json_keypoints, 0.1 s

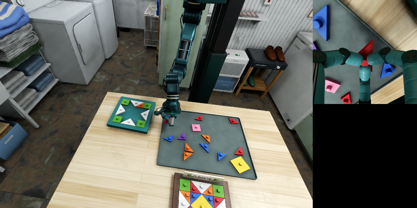R 221 523 47, 1 0 -100, 3 -100 0, 9, tips 0 -13 135, 11 6 136, -11 6 136. Base. Camera 324 1042 732, -4 -69 -73, -100 1 4
{"arm": {"points": [219.9, 522.6, 167.0, 220.2, 537.1, 47.0, 221.1, 508.6, 47.0], "thumb": [0.0, -12.7, 135.5], "index": [11.0, 6.3, 136.0], "middle": [-10.6, 6.1, 136.2]}, "base": [0.0, 0.0, 0.000]}

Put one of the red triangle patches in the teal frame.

{"arm": {"points": [262.9, 524.1, 191.7, 263.0, 534.1, 71.7, 263.7, 514.1, 71.7], "thumb": [0.0, 0.2, 125.8], "index": [-6.0, -3.7, 120.3], "middle": [7.4, -3.9, 120.2]}, "base": [-0.1, 0.0, 0.000]}
